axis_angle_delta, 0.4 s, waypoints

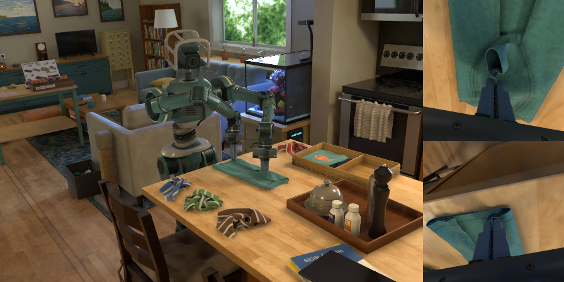R 333 50 31, 27 -25 -93, 7 97 -24, 3. L 609 11 35, 20 -22 -95, 5 98 -21, 3. Base. Camera 1931 -1220 843, -77 55 -33, 59 80 -5

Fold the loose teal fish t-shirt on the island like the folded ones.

right position: 0.0 0.0 0.2; gripper: 1.8
left position: 0.0 0.0 0.2; gripper: 1.8
base: 0.0 0.0 0.0
